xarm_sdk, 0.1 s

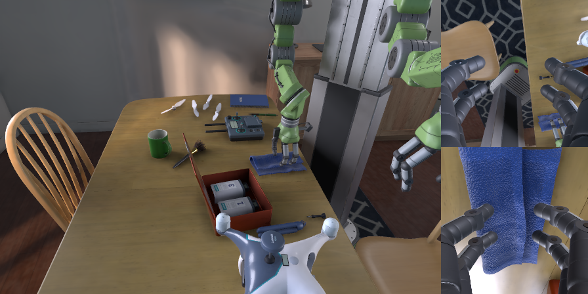R 250 -27 44, -3 -6 -100, 48 87 -7, 44, tips 19 -30 147, 18 30 147, -18 30 147, -18 -30 147. L 415 417 291, 0 -1 -100, 67 -75 1, 67, tips 18 41 146, 18 -41 147, -18 -42 147, -18 42 146. Camera 1032 475 672, -57 -62 -54, -74 68 0
right.set_servo_cartesian([250.4, -27.2, 43.9, -175.9, 0.0, 151.3])
right.set_gripper_position(298)
right.move_thumb(18.8, -30.4, 146.9)
right.move_index(18.4, 29.8, 146.7)
right.move_middle(-18.4, 29.7, 146.8)
right.move_ring(-18.4, -29.8, 146.7)
left.set_servo_cartesian([415.1, 417.1, 291.1, 179.6, 0.1, 41.7])
left.set_gripper_position(449)
left.move_thumb(18.5, 41.4, 146.2)
left.move_index(18.4, -41.2, 146.6)
left.move_middle(-18.4, -42.0, 146.9)
left.move_ring(-18.4, 41.7, 146.4)

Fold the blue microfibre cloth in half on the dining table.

right.set_servo_cartesian([246.7, -31.5, 41.0, -177.9, 0.0, 152.8])
right.set_gripper_position(303)
right.move_thumb(18.8, -31.0, 146.8)
right.move_index(18.4, 31.0, 146.3)
right.move_middle(-18.4, 30.5, 146.7)
right.move_ring(-18.4, -30.7, 146.6)
left.set_servo_cartesian([415.2, 417.3, 291.0, 179.6, 0.1, 41.7])
left.set_gripper_position(450)
left.move_thumb(18.5, 41.2, 146.2)
left.move_index(18.4, -41.6, 146.6)
left.move_middle(-18.4, -41.7, 146.9)
left.move_ring(-18.4, 41.4, 146.3)
